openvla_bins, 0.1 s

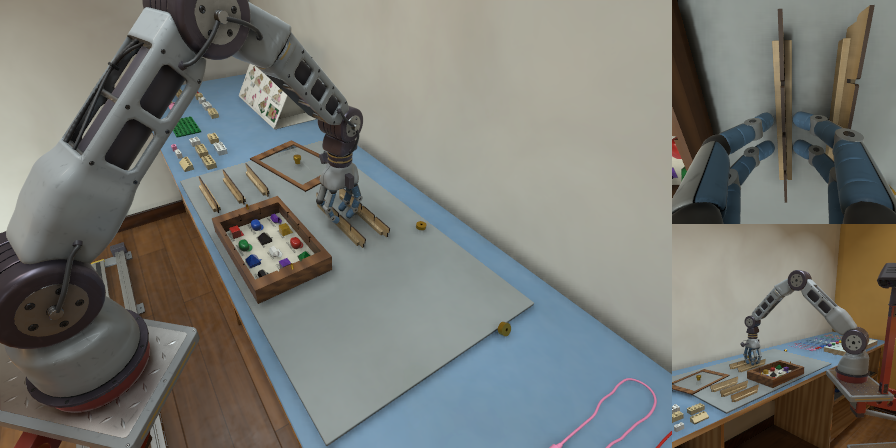R 8 -32 972, -1 78 63, 85 -33 42, 21, tips 18 -18 147, 18 18 147, -18 19 147, -18 -19 146. Base. Camera 1402, 0 -77 -63

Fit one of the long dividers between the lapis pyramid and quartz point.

128 129 128 128 128 128 23 128 129 128 128 127 128 128 127 128 128 129 128 128 128 128
